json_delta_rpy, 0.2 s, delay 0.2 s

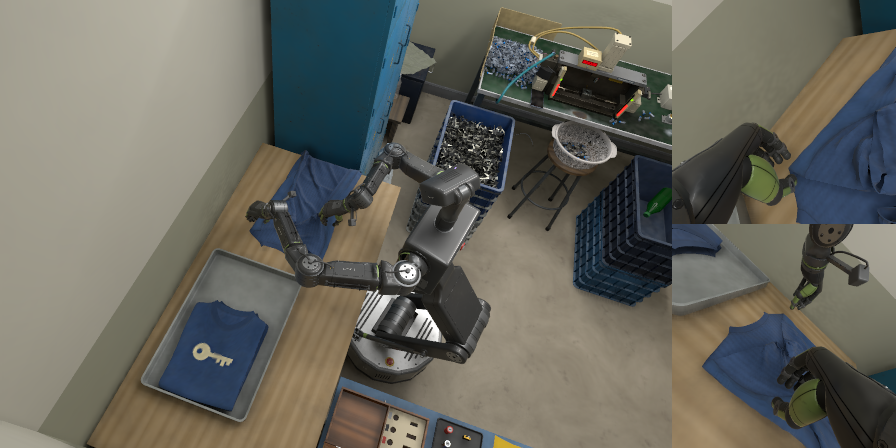R 424 61 907, 0 0 -100, 93 37 0, 20, tips 15 31 123, 21 65 125, 4 67 125, -13 68 122, -27 70 109. L 665 206 898, 0 0 -100, -99 11 0, 23, tips 15 -29 124, 21 -67 125, 4 -68 125, -13 -68 121, -27 -70 110. Base. Camera -22 970 2490, 23 -49 -84, -83 -54 9

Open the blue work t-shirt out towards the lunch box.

{"right": {"position": {"x": -0.2, "y": 36.2, "z": -9.9}, "grip": 0.27}, "left": {"position": {"x": 9.5, "y": -1.6, "z": -17.1}, "rotation": {"roll": 0.1, "pitch": -0.4, "yaw": 0.9}, "grip": 0.28}}
